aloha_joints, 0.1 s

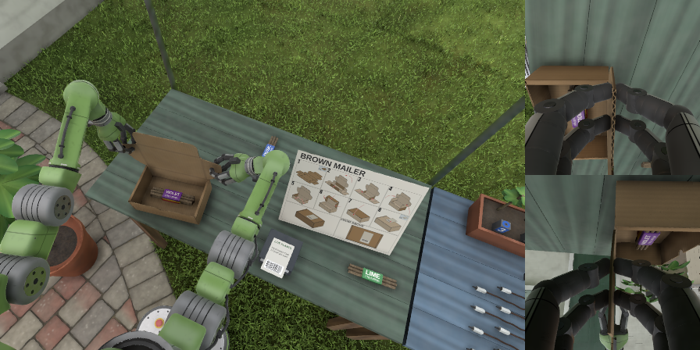R joints 10 35 29 28 96 -121 -145, 653 -92 158, 3 82 -57, -100 0 -5, 0, tips 18 -6 144, 18 7 144, -18 6 144, -18 -7 145. L joints 6 32 51 25 59 -135 -134, 654 224 193, 5 -14 -99, 100 -1 5, 0, tips 18 7 144, 18 -6 144, -18 -6 144, -18 6 144. Torso joints 782. Base. Camera 175 -336 1079, 48 8 -88, 22 -97 3
[0.111, 0.559, 0.895, 0.440, 1.033, -2.359, -2.336, 0.00, 0.018, 0.007, 0.144, 0.018, -0.006, 0.144, -0.018, -0.006, 0.144, -0.018, 0.006, 0.144, 0.177, 0.618, 0.502, 0.482, 1.682, -2.107, -2.538, 0.00, 0.018, -0.006, 0.144, 0.018, 0.007, 0.144, -0.018, 0.006, 0.144, -0.018, -0.007, 0.145, 0.782, 0.000, 0.000, 0.000]

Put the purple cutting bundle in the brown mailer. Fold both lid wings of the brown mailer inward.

[0.111, 0.482, 0.983, 0.446, 1.029, -2.355, -2.209, 0.00, 0.018, -0.018, 0.128, 0.018, 0.028, 0.118, -0.018, 0.029, 0.117, -0.018, -0.029, 0.117, 0.182, 0.393, 0.662, 0.638, 1.650, -2.032, -2.444, 0.00, 0.018, 0.017, 0.128, 0.018, -0.029, 0.117, -0.018, -0.029, 0.117, -0.018, 0.031, 0.116, 0.782, 0.000, 0.000, 0.000]
